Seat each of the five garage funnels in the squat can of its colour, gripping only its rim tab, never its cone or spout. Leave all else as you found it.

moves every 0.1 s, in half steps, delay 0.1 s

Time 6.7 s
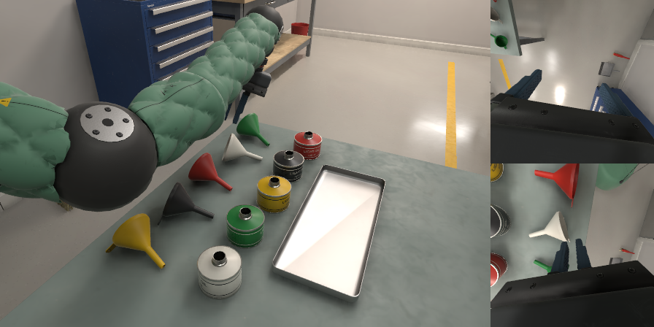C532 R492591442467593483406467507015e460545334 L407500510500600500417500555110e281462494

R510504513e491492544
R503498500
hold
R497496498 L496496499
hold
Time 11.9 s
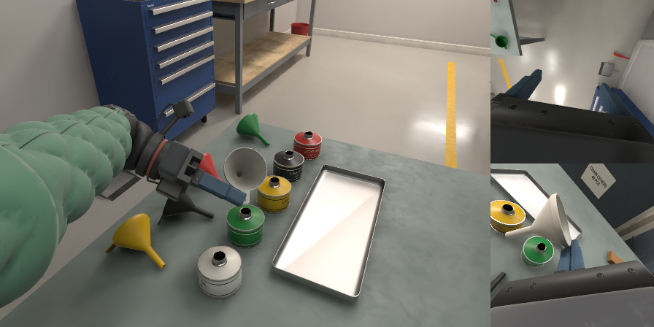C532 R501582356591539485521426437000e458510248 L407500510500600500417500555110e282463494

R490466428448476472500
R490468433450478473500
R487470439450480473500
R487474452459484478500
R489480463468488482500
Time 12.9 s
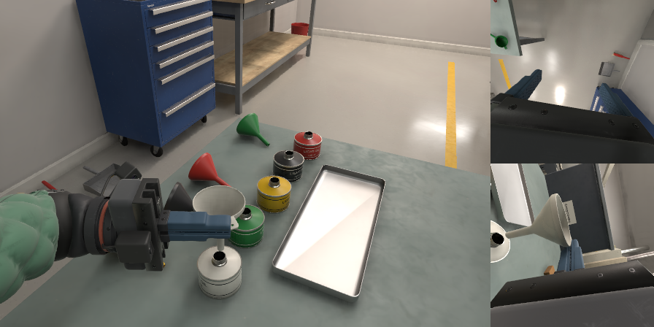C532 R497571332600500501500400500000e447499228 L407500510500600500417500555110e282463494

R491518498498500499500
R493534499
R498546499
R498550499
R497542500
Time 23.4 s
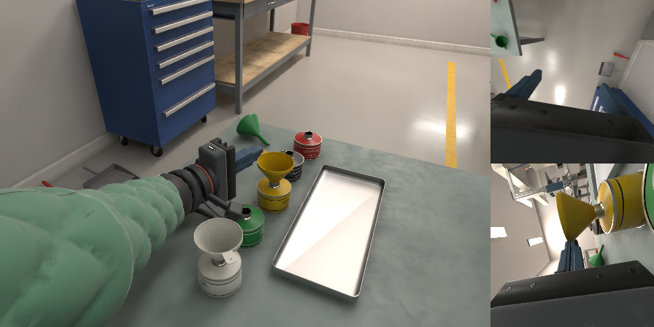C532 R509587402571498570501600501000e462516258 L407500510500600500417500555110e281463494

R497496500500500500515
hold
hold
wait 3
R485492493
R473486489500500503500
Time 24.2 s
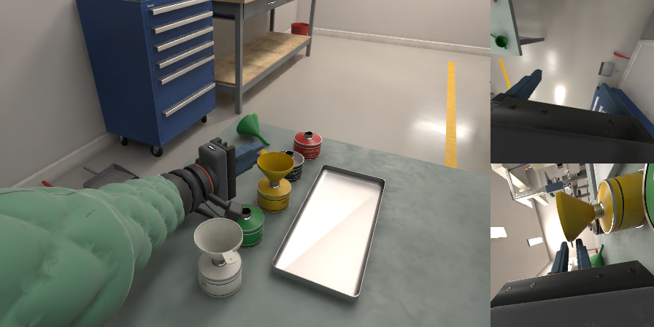C532 R509587402571498570501600501016e462516258 L407500510500600500417500555110e282463494

R468470498497502513500
R470456509494506526500
R476464517493510538500
R481482521491514547500
R488498521490520551500e515486535
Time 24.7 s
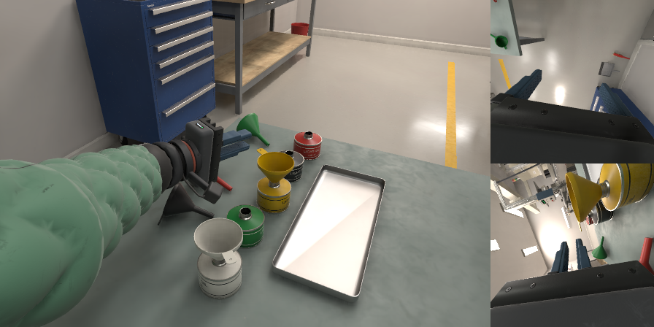C532 R502580403573515566482598498016e461512254 L407500510500600500417500555110e281463494

R492510519489522552500e518488545
R492516519488524554500e519496551
R492522517486526556500
R491522518486526556500
R489524517485528554500
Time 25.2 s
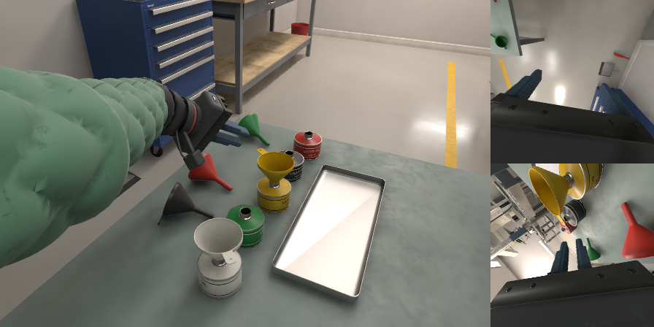C532 R500584408567557547436577498016e464509263 L407501510500600500417500555110e282463494

R485524519484528556500
R483522518484528556500
R482518516484528556500
R479516517484528556500
R477512520482528555500
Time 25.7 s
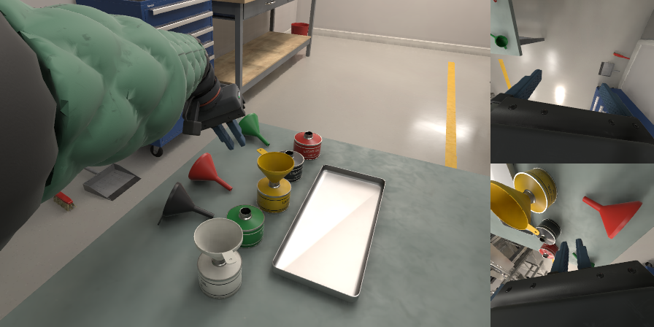C532 R497591414537590522407535511016e468508278 L407500510500600500417500555110e282463494

R475508521482526555500e511506586
R475506518482524552500
R475500518482526552500
R475500518483524550500
R479496519484522546500
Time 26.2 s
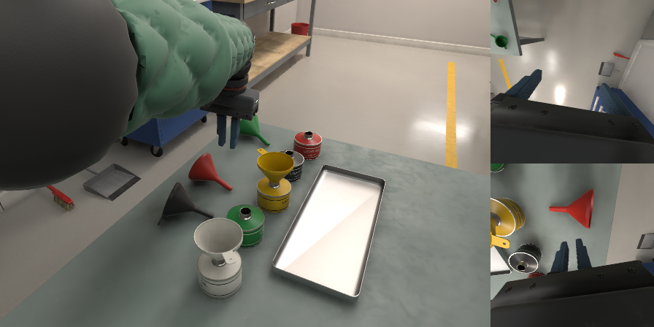C532 R491594419490599502406490533016e470510296 L407500510500600500417500555110e281463494

R482496516484518539500
R484494513489514530500
R489492507495508516500
hold
hold
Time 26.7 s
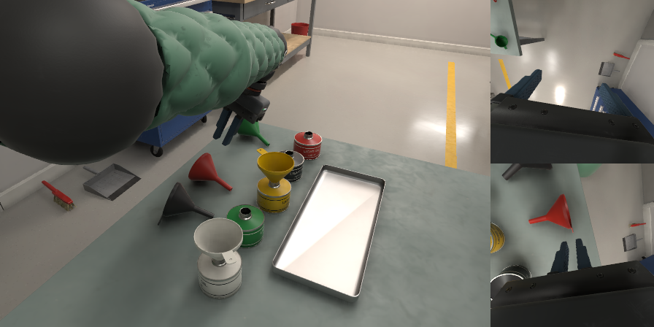C532 R487594423459591495419466549016e470514307 L407500510500600500417500555110e281462494

hold
R491512498
R484530498498500499500
R477544497e498520529
R474546497
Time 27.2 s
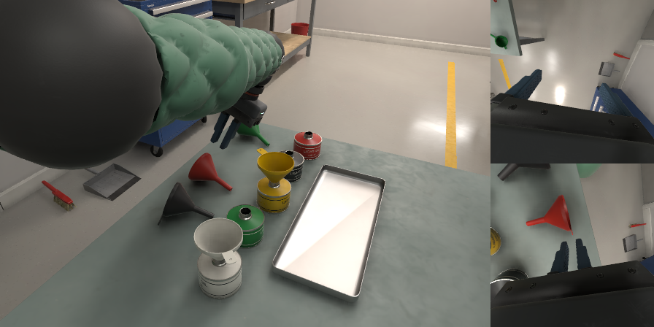C532 R486598423459591495419467549016e470516308 L407500510500600500417500555110e281463494

R475544496
R478536495
R484524498
R491512498
R496504499
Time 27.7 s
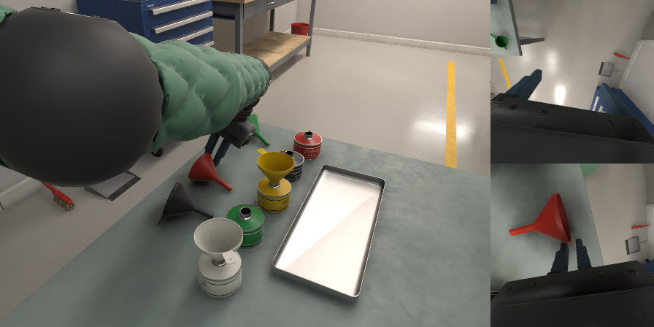C532 R480609423459591494419467549016e470519308 L407500510500600500417500555110e281462494

hold
hold
hold
R497496498500500500485
hold
hold
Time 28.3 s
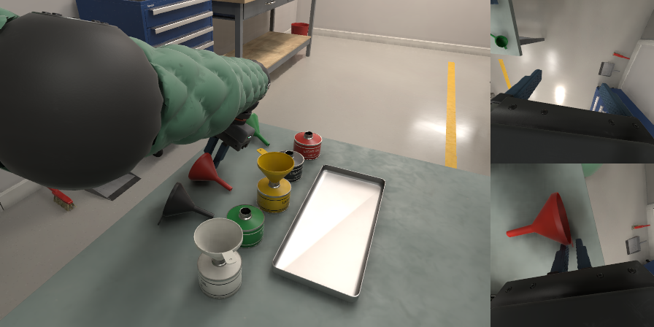C532 R480610422459591494419467549005e470520308 L407500510500600500417500555110e281463494

hold
R497488500
R497474500
R501466498500492497500
R508464499498478493500
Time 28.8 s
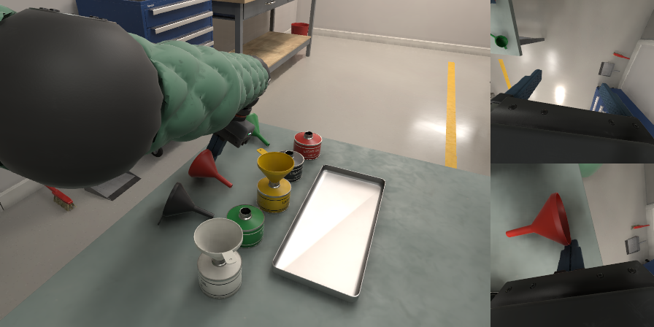C532 R480607422459591494419467548000e470519308 L407500510500600500417500555110e281463494

R513466503495464491500e499488553
R519470505492454488500e497486564
R526474506491446485500e496486569
R532476505490442484500e495488570 L496498499
R533478506488438486500e494488572
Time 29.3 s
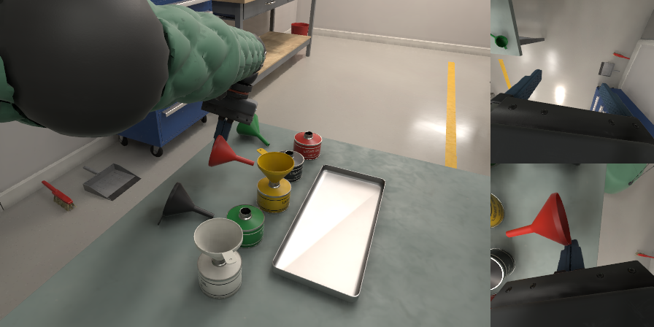C532 R486600423475594475403478513000e470514316 L407501510500600500417500555110e281462494

R538482507488438486500
R541482510487436487500
R543484506486436489500
R545488505485436490500e490492554
R549488503483434489500e491488549
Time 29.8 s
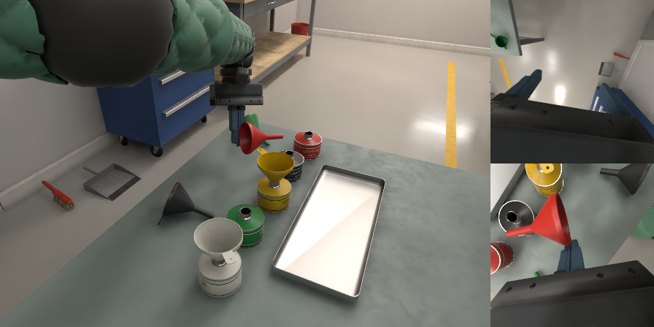C532 R498596425506591458411486457000e469509327 L407500510500600500417500555110e281463494

R549486503480436489500e491488547
R548486500476438491500e491488544
R550482501473438492500
R548480500471440492500
R547478499468444492500
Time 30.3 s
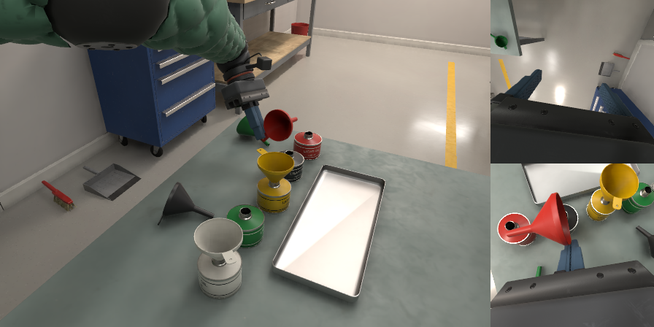C532 R512593426539579454449477417000e468503334 L407500510500600500417500555110e281462494

R547476499463444491500
R546472501462446490500e492486539
R542472502459448490500e489482543
R539468503455452489500
R536468500452456490500e492506532
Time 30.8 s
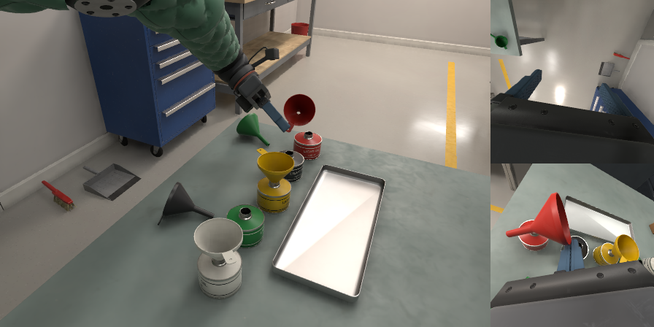C532 R526587427569558456491447416000e467496338 L407500510500600500417500555110e281462494

R534464502448458489500e493514528
R533468501447462486500e494520521
R529464502446464485500e495526522
R526462503443468485500e496528517
R520462503444474486500e498530516
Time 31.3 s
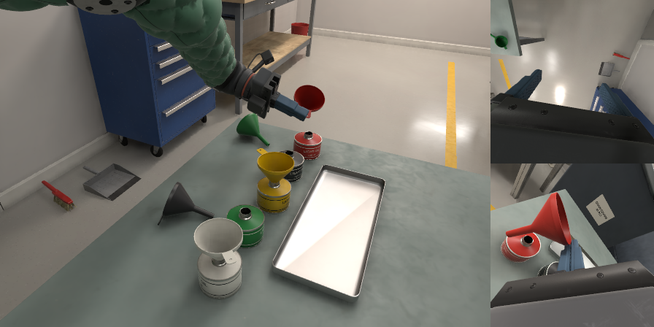C532 R535579427589528464508412453000e467496339 L407501510500600500417500555110e281463494

R516466502447480486500e497524520
R513470500451482484500e494524521 Le525510494
R509476502460486486500e495526516 Le525510494
R504484498472492490500e495524522
Re495520519
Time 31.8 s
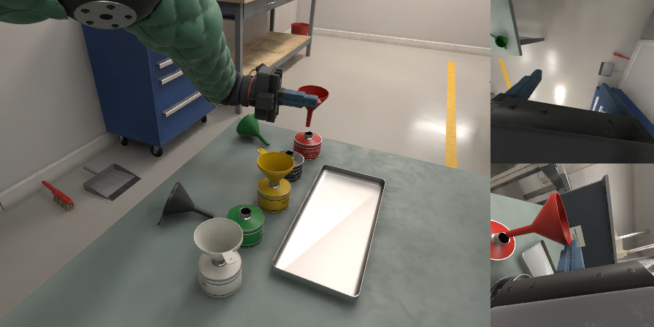C532 R540572428596502473501400497000e467499338 L407500510500600500417500555110e281462494

R497494500
hold
hold
hold
R498504499
R500516497498500499500
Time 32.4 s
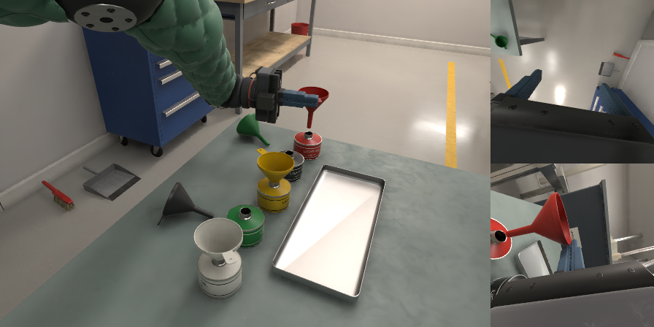C532 R540572428596500473500400500000e467500338 L407500510500600500417500555110e281462494

R498532499
R497546500
R496548499
R497540498
R497528498
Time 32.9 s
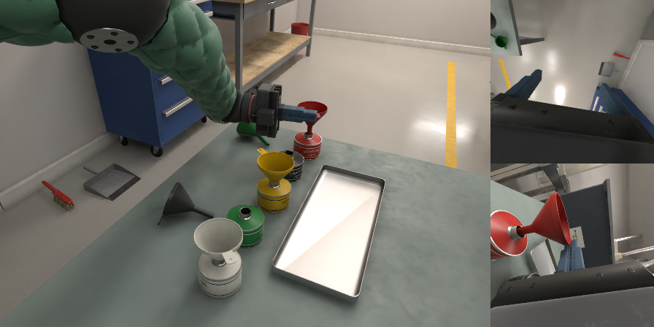C532 R540582428596499473499400501000e466506341 L407500510500600500417500555110e281462494

R496514499
hold
hold
hold
hold
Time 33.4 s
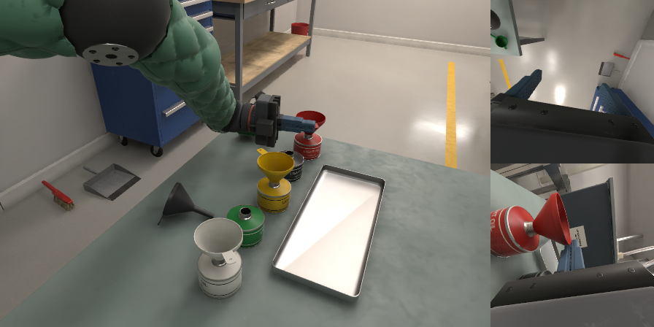C532 R540587428596499473499400500000e465509343 L407500510500600500417500555110e281462494

R498496499
R498496499500500500515
hold
hold
hold
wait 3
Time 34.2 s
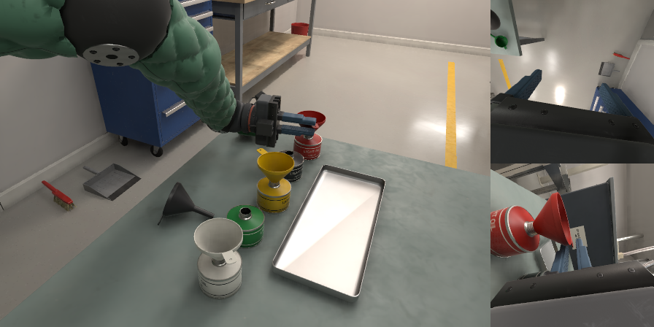C532 R540587428596499473499400500016e465509343 L407500510500600500417500555110e281462494

R483492499
R465488495502500501500
R447486483506496512500e506486487
R432488469508494525500
R418488455513490536500
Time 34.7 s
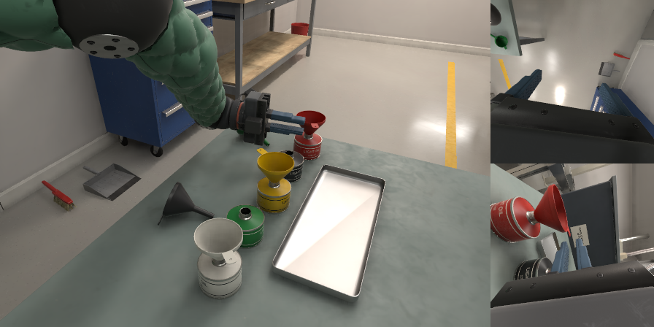C532 R532585426597507475506400498016e467506339 L407501510500600500417500555110e281462494

R410490446516488544500
R403492438518488548500 L497496498
R398496432519488551500
R398500426517488552500e502492376 Le523512493
R399502422519490553500e493494371
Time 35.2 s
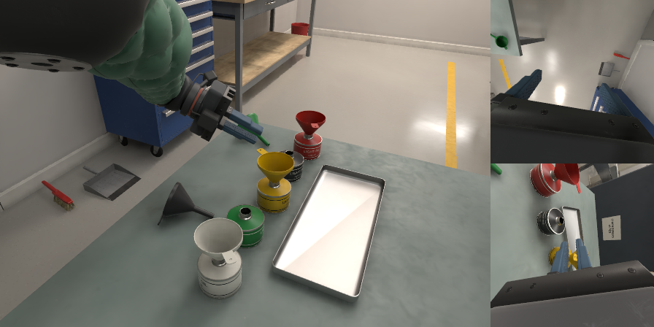C532 R506584410586550491549414486016e471498306 L407500510500600500417500555110e281462494

R400504417519490553500e485502365 L496498502
R399506412519490556500e474510362
R402510414519492553500e469512368
R404514416519492553500e463516376
R406522420517492552500e457516384
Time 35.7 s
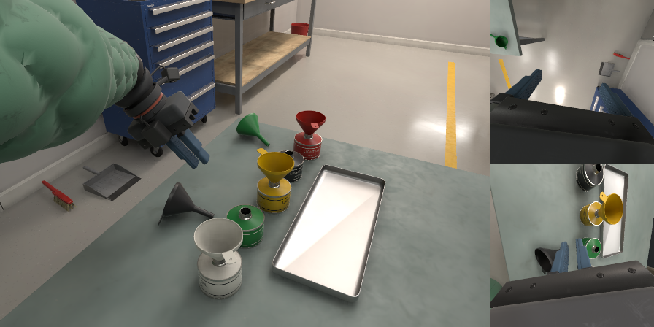C532 R478587387551585510585451480016e465499266 L407500510500600500417500555110e281462494

R415526427515494548500
R428526440513496541500
R446522455511498532500
R469514475506498518500
hold
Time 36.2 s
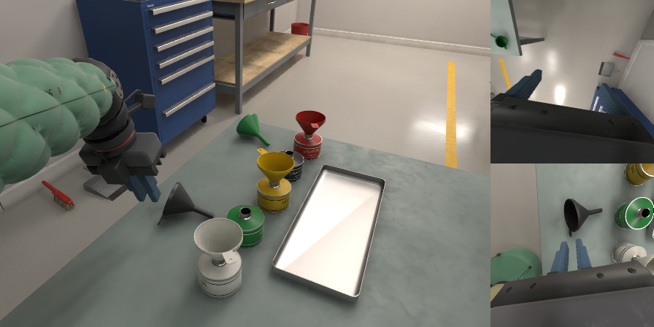C532 R460593371517596523597488480016e453503238 L407500510500600500417500555110e282463494

hold
hold
R500512500
R502530504
R505544509 L497496498
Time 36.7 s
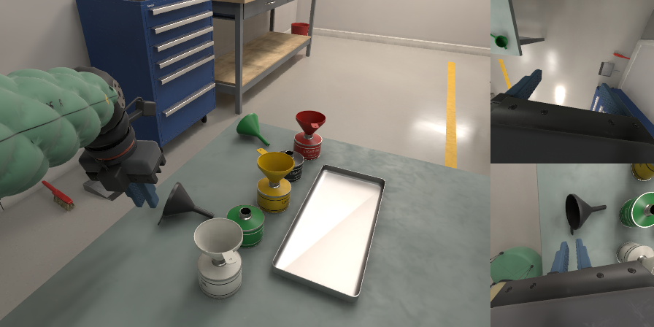C532 R460596371516596524597489480016e452503237 L407500510500600500417500555110e282463494

R507552513
R507546511
R504540511
R501524506
R499514502
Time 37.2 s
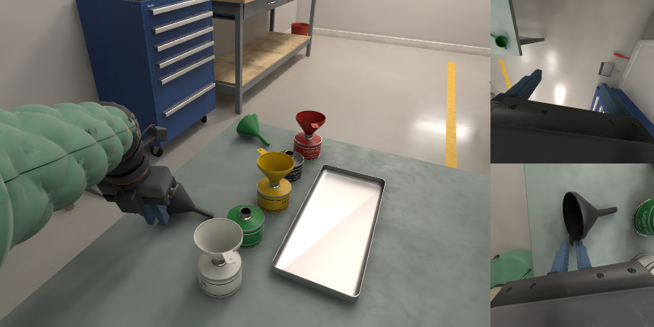C532 R462609374516596523597489480016e457504245 L408501510500600500417500555110e282463494

hold
hold
hold
hold
R499498502500500500485
hold
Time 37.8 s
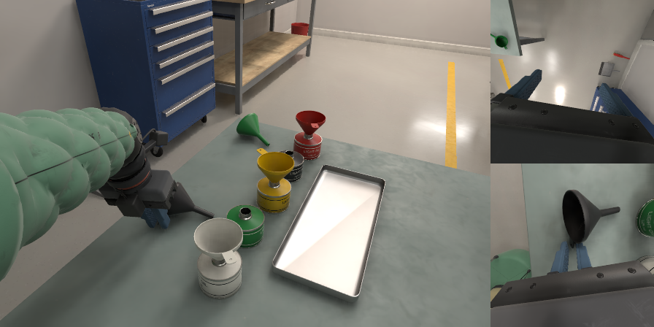C532 R462611374516596523597489480016e457504246 L407500510500600500417500555110e282463494

hold
L496496499
hold
hold
R496488499
R496476499 L496498499
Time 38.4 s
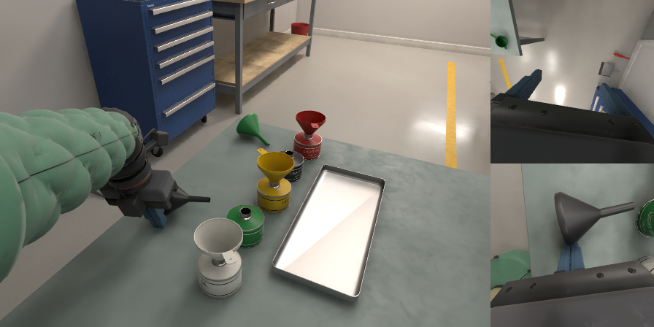C532 R462611374516596523597489480000e457504246 L407500510500600500417500555110e282463494

R505466507504504498500
R517460521511514496500
R527458537519526495500
R535462549528534494500
R542464554533538493500
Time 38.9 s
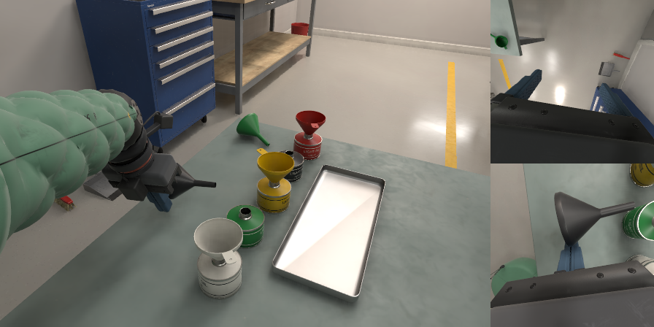C532 R466603379521593529594489469000e457503245 L407500510500600500417500555110e282463494

R548462556536540493500e518496532
R551462558537542491500e519494541 L496496499
R552460560539542493500
R551462558541540494500
R555460556542540495500
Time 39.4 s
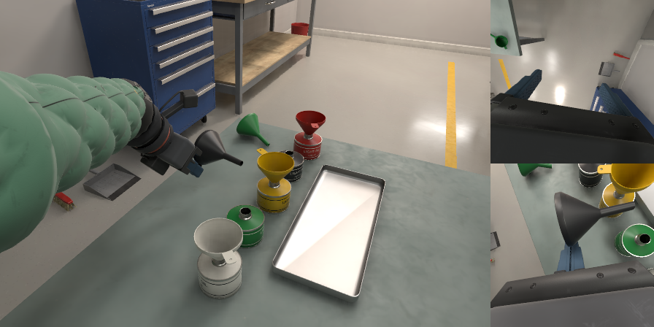C532 R480593395541578547574501433000e460503251 L407500510500600500417500555110e282463494

R555460556543540494500
R556458555545540495500
R553460552547538496500
R553460550548538495500
R553460550548538495500e521516573
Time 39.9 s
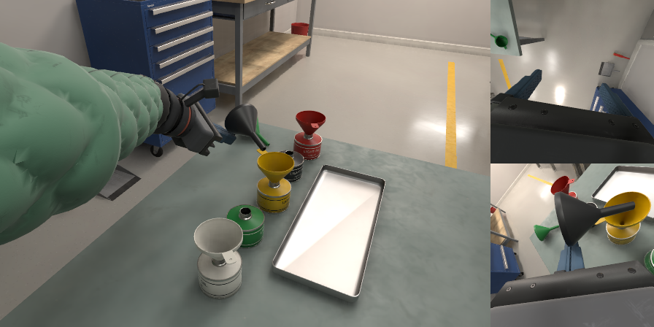C532 R496583410563555555546531417000e464505262 L407500510500600500417500555110e282463494

R555460546548538495500
R553460542551536494500
R550464537553536494500
R548468533553536494500
R545476531554536497500
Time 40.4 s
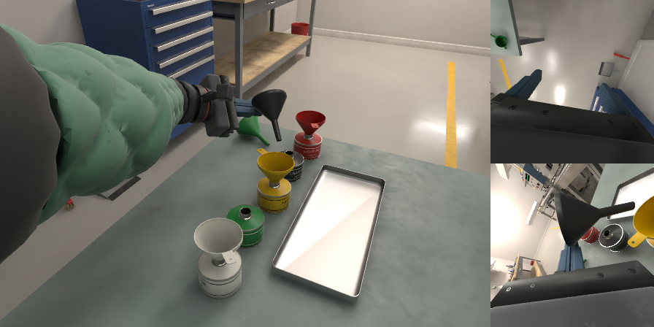C532 R511573423584526548520568429000e468511278 L407500510500600500417500555110e281462494

R543484524555536498500e507538585
R540490517557536499500e504538585
R535496510554534500500
R532502505551532500500
R527504501547530502500
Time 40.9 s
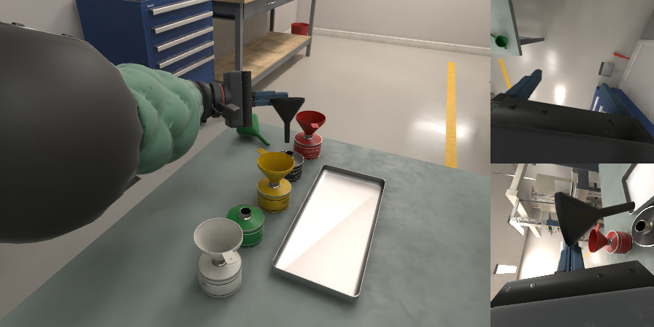C532 R524570430596505526503595470000e469520297 L407500510500600500417500555110e281462494

R518504499538526500500
R510502500526516500500
R502498501510506500500
hold
R497494498
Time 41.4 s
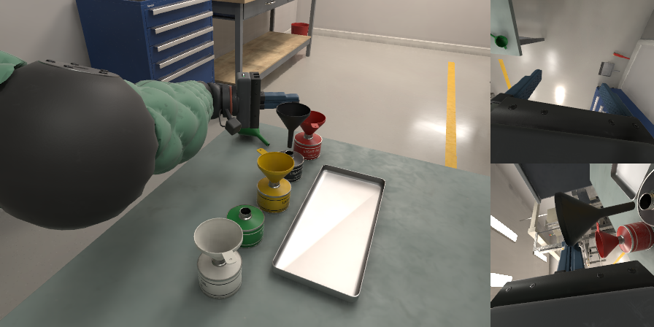C532 R529572430600500508500600500000e468527306 L407500510500600500417500555110e281462494

hold
R497502498
R497510498501500498500
R497524498e497514526
R497538500
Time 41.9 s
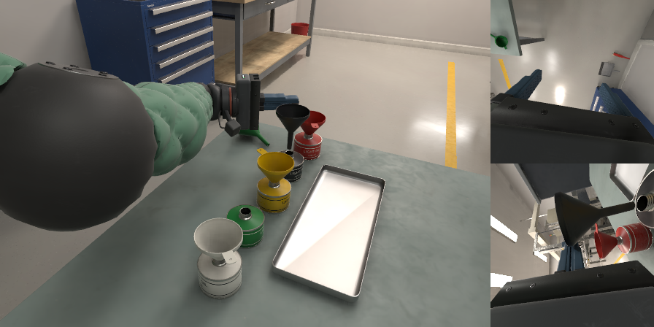C532 R529573430600500508500600500000e468528306 L407500510500600500417500555110e281462494

R497544500
R496546499
R496538499
R498522499
R497508498
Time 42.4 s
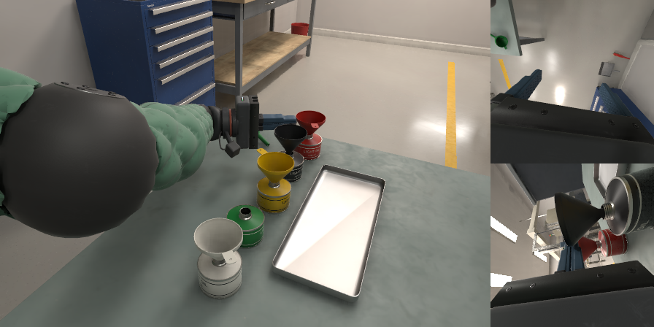C532 R529585430600500508500600500000e467533309 L407500510500600500417500555110e281462494

R496500499
hold
hold
R497496500500500500515
hold
hold
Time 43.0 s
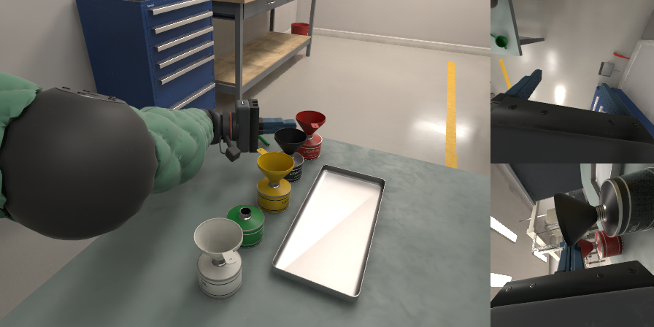C532 R529587430600500508500600500000e467533310 L407500510500600500417500555110e281462494

R497496498
hold
hold
hold
hold
R485492503
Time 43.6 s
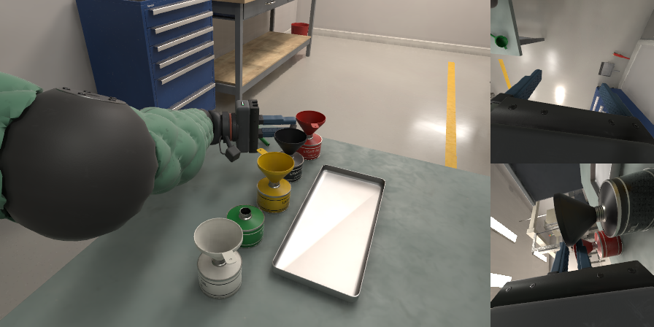C532 R529587430600500508500600500016e467533309 L407500510500600500417500555110e281462494

R471488508500502500500
R468490518503504512500e498502532
R474494526507508526500
R482500532510512536500
R489508537512514546500
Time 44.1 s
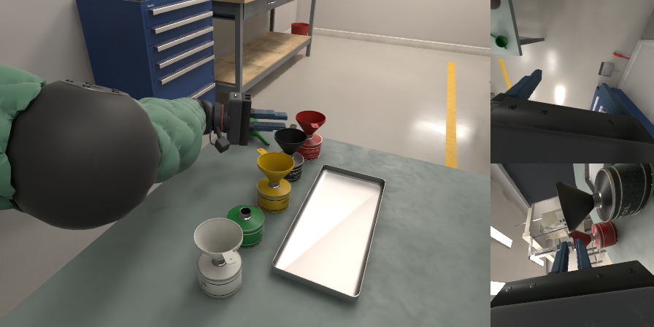C532 R524586433599509505491600503016e467533312 L407500510500600500417500555110e281462494

R495512535516516551500
R497514533516518554500
R498516534516520557500e491506557
R497516536515520558500
R495512535515522558500
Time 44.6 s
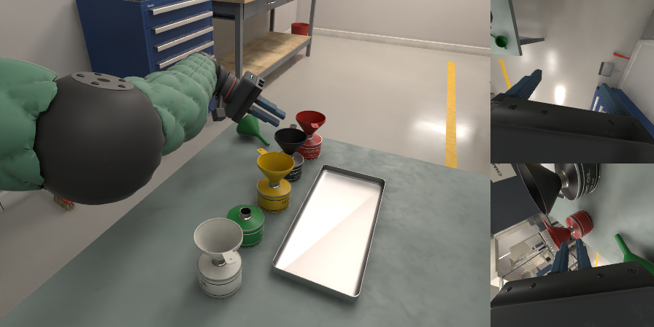C532 R523591444583555494447582521016e466534322 L407500510500600500417500555110e281462494

R491512537517522559500
R490510538517524559500
R487508538517524559500
R486504540515524558500
R486500540516522557500
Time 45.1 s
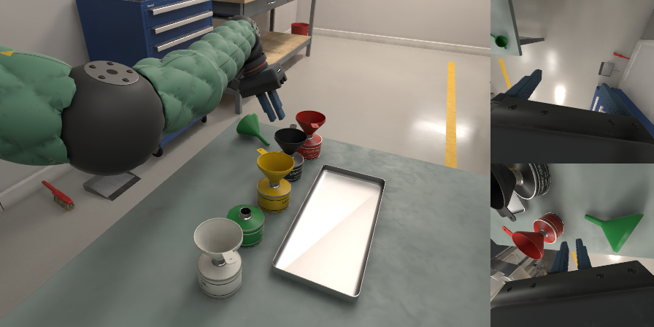C532 R521595454539592492420538546016e462537337 L407500510500600500417500555110e281462494

R482496542516524557500
R482494539515524555500
R480490538514522550500
R480488535514520547500
R479490529512516540500
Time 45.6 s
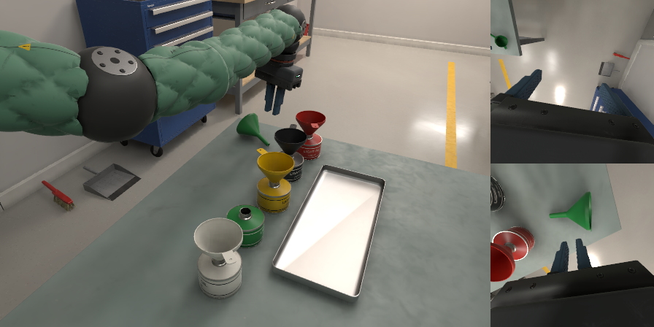C532 R518595465486599503426487566016e455538356 L407500510500600500417500555110e281462494

R481492521509512530500
R485492509506508515500
hold
hold
L497496498
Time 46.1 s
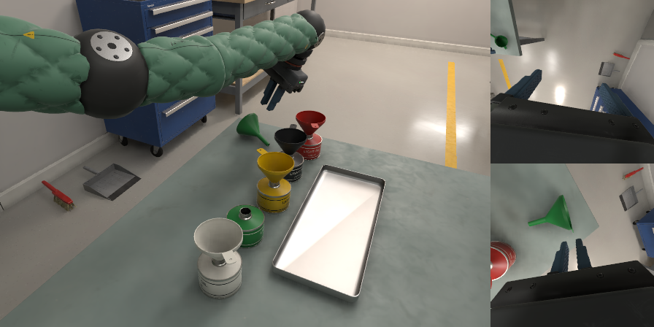C532 R515594471464592512438466571016e451536366 L407500510500600500417500555110e281462494

R493498499
R487510500500498500500
R480526502
R476540504 L496498499
R475548503
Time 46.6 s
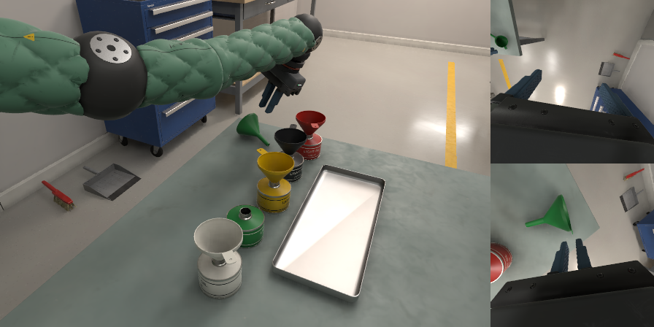C532 R514597472464592512437466570016e450537368 L407500510500600500417500555110e281462494

R476544501500500500500
R478534503
R482522501
R486514499
Re480476548
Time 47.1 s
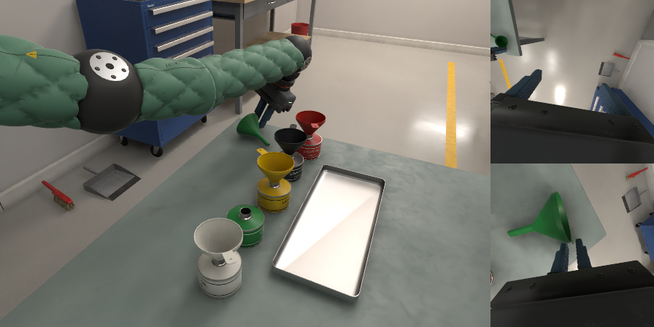C532 R509609473464592511437467570016e447543368 L407500510500600500417500555110e281462494

R492496497
hold
hold
R492494497500500500485
hold
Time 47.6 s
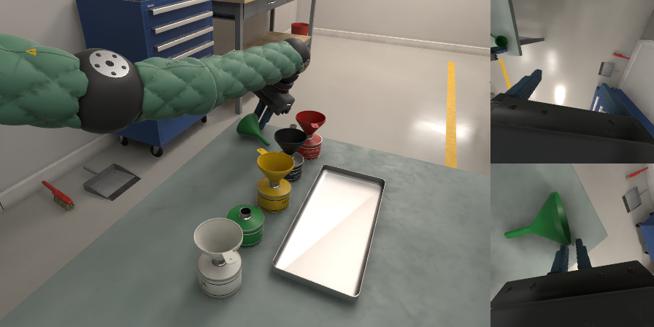C532 R509610473464592512437466570016e448542368 L407500510500600500417500555110e281462494

hold
hold
R495494496
R495482496
R494470498501500498500
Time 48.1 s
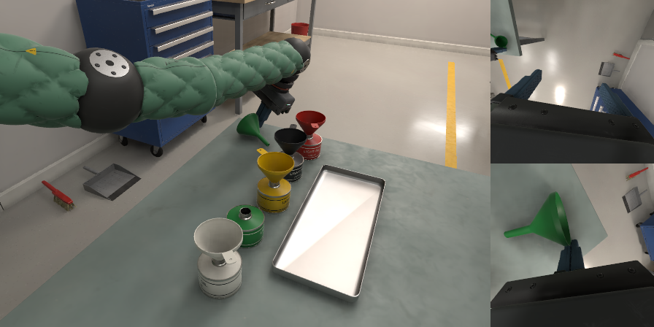C532 R509610473464592511437467570000e448542368 L407500510500600500417500555110e281462494

R496464492505506497500
R498466486511512493500
R499468479517518491500
R496470476522522489500 L497496498
R498472470524524486500
